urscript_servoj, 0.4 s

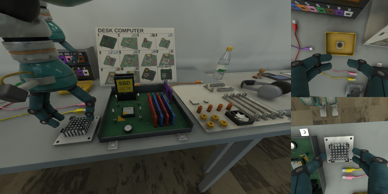R joints 103 7 -87 71 91 -76 -4, 407 150 50, 1 0 -100, 1 100 0, 64, tips 0 -41 146, 12 40 147, -12 40 147. L joints 91 46 -70 52 -94 84 -62, 647 263 125, 9 1 -100, 6 -100 -1, 33, tips 0 26 130, 12 -24 131, -12 -25 131. Torso joints 466. Base. Head -8 33. Camera 196 -13 235, 83 -12 -54, -14 -99 0
servoj([1.7912, 0.1258, -1.5211, 1.2475, 1.5862, -1.3317, -0.0765]) # right
rq_move(126) # right
set_thumb([0.000, -0.041, 0.146]) # right
set_index([0.012, 0.040, 0.147]) # right
set_middle([-0.012, 0.040, 0.147]) # right
servoj([1.5933, 0.8055, -1.2228, 0.9054, -1.6407, 1.4720, -1.0749]) # left
rq_move(187) # left
set_thumb([0.000, 0.026, 0.130]) # left
set_index([0.012, -0.024, 0.131]) # left
set_middle([-0.012, -0.025, 0.131]) # left
set_torso([0.466])
set_base([0.000, 0.000, 0.0000])
set_head([-0.1412, 0.5748])

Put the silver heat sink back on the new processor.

servoj([1.7512, 0.1033, -1.5434, 1.2169, 1.5548, -1.3035, -0.0861]) # right
rq_move(137) # right
set_thumb([0.000, -0.037, 0.146]) # right
set_index([0.012, 0.036, 0.147]) # right
set_middle([-0.012, 0.036, 0.147]) # right
rq_move(188) # left
set_middle([-0.012, -0.024, 0.131]) # left
